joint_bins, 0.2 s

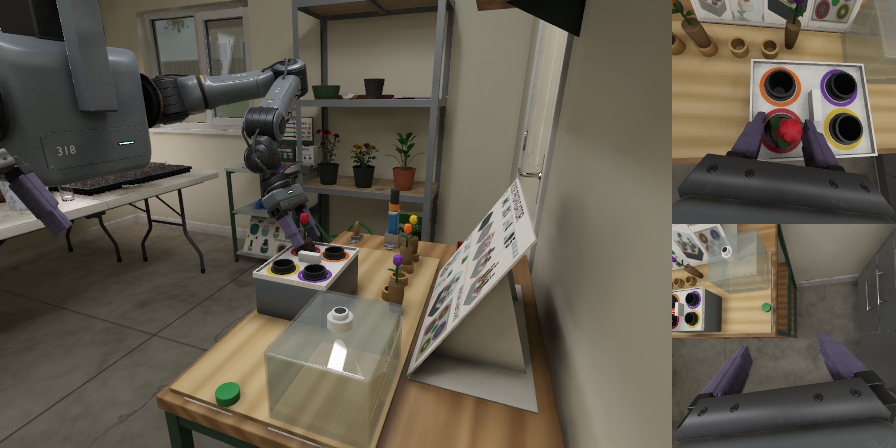R joints 35 94 -11 141 -76 8 -43, 383 -334 286, 44 21 -87, 16 -98 -15, 94. L joints 106 44 -121 128 -54 -34 -24, 481 166 132, 55 -10 -83, -18 -98 1, 51. Torso joints 549. Base. Camera 850 -554 436, -36 88 -32, 93 38 0

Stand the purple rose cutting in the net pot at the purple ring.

128 128 128 128 128 128 128 255 134 129 131 130 122 134 132 139 128 128 128 128
